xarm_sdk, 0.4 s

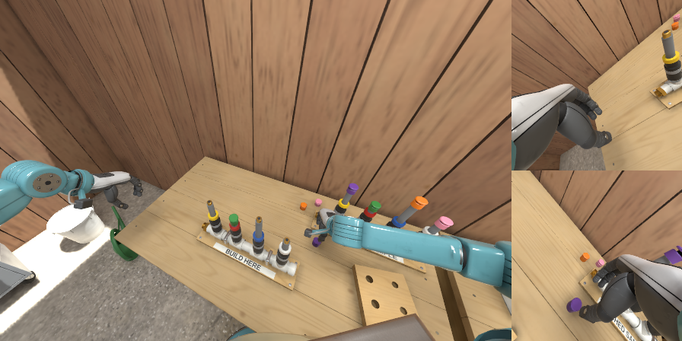R 386 -302 115, 0 0 -100, 91 -42 0, 52, tips 15 13 125, 21 80 125, 4 80 125. L 530 324 257, 2 0 -100, -89 46 -1, 36, tips 15 -21 125, 21 -72 126, 4 -73 126. Base. Camera 122 -15 701, 72 -13 -68, -17 -98 0
right.set_servo_cartesian([386.2, -301.7, 114.8, -179.9, 0.2, 65.4])
right.set_gripper_position(461)
right.move_thumb(15.3, 13.3, 124.6)
right.move_index(21.3, 80.1, 125.3)
right.move_middle(3.6, 80.5, 125.0)
left.set_servo_cartesian([530.1, 324.2, 257.3, -179.2, 0.4, -117.6])
left.set_gripper_position(323)
left.move_thumb(14.9, -21.0, 124.6)
left.move_index(20.7, -72.4, 125.5)
left.move_middle(4.1, -72.5, 125.6)
base.move(0.0, 0.0, 0.0)

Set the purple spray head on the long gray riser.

right.set_servo_cartesian([383.8, -310.3, 66.7, -179.9, 0.2, 59.9])
right.set_gripper_position(462)
right.move_thumb(15.4, 12.9, 123.8)
right.move_index(21.2, 79.5, 125.3)
right.move_middle(3.6, 80.0, 125.0)
left.set_servo_cartesian([530.4, 324.6, 257.4, -179.2, 0.4, -117.6])
left.set_gripper_position(321)
left.move_thumb(15.1, -21.2, 124.7)
left.move_index(20.7, -72.5, 125.5)
left.move_middle(4.2, -72.6, 125.6)
base.move(0.0, 0.1, 0.0)
